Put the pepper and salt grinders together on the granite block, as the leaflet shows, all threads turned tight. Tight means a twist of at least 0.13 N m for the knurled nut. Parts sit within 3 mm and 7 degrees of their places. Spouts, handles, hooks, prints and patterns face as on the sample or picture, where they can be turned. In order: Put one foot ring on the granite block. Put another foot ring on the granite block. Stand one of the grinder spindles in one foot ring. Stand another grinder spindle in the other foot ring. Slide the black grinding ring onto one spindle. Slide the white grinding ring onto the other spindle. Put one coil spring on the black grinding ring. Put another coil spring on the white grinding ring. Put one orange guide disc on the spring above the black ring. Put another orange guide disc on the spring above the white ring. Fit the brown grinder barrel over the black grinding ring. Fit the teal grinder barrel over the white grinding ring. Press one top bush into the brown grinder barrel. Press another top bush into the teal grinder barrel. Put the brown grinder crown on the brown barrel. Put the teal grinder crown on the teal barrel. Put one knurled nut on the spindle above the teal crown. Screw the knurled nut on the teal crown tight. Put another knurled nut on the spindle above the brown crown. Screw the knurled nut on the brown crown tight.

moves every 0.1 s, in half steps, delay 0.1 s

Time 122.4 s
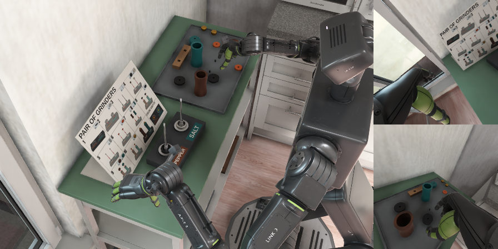C552 R534787561460592500495498600031t515515625i515579626m507544574r490540566l479539560e623770552 L462767392501600500593499463096t515512623i521394624m504394625r487393622l472396602e527756333

R567522578500524498500
R564534574500520500500
R561548568500518500500
R551564558500514498500
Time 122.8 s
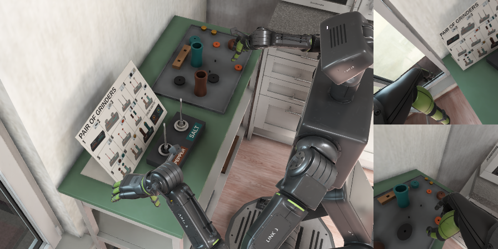C552 R548793578462592506512498599031t515515625i515579626m507544574r490540566l479539560e638764554 L462767392501600500593499463096t515512623i521394624m504394625r487393622l472396602e527756333

R541576548500512498500e533508482
R528576530502508500500e519516480
R517570513e509522480
R507552505e503520485
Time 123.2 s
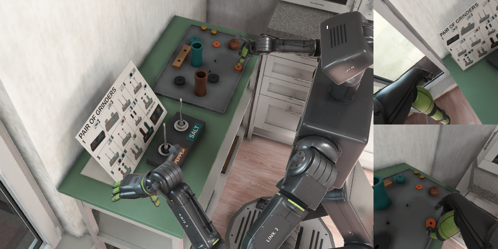C552 R556810587463592509519498598031t515515625i515579626m507544574r490540566l479539560e645765550 L462767392501600500593499463096t515512623i521394624m504394625r487393622l472396602e527756334

R502532500e498514490
R502516500
R502506500
R502502498
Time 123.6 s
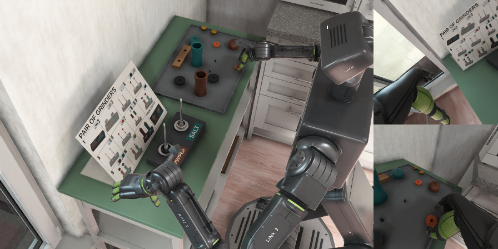C552 R556817588463592509519498598031t515515625i515579626m507544574r490540566l479539560e646768547 L462767392501600500593499463096t515512623i521394624m504394625r487393622l472396602e527756334

hold
hold
R500498500
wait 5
R500498498
hold
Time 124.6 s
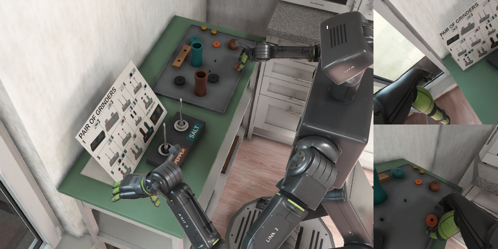C552 R556817588463592509519498598031t515515625i515579626m507544574r490540566l479539560e645769547 L462767392501600500593499463096t515512623i521394624m504394625r487393622l472396602e527756334

hold
hold
R502506500498500500500t500505500i500494500
R502514500
R502518500t500505500i500494500
